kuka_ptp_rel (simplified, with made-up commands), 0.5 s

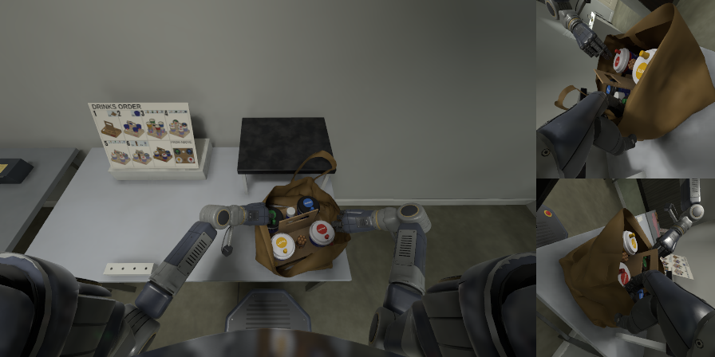R joints 90 11 -62 79 54 -91 -138, 389 -279 156, 44 7 -90, -15 99 0, 32, tips 15 22 124, 23 69 125, 6 69 125, -10 40 66, -21 39 59. L joints 85 12 -112 87 43 -48 -86, 416 34 152, 44 0 -90, -1 100 0, 30, tips 15 -23 124, 24 -67 125, 6 -69 125, -10 -40 66, -22 -39 59. Torso joints 834. Base. Head 0 56. Camera 104 -1 883, 56 0 -83, 0 -100 0

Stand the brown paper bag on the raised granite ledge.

R: GRIP(15.3)
R: SET_thumb({thumb_x 0.2, thumb_y 5.9, thumb_z 0.1})
R: SET_index({index_x 0.0, index_y -8.1, index_z 0.1})
R: SET_middle({middle_x 0.0, middle_y -8.2, middle_z 0.1})
L: GRIP(16.1)
L: SET_thumb({thumb_x 0.2, thumb_y -4.0, thumb_z 0.1})
L: SET_index({index_x 0.0, index_y 8.1, index_z 0.1})
L: SET_middle({middle_x 0.0, middle_y 6.5, middle_z 0.0})
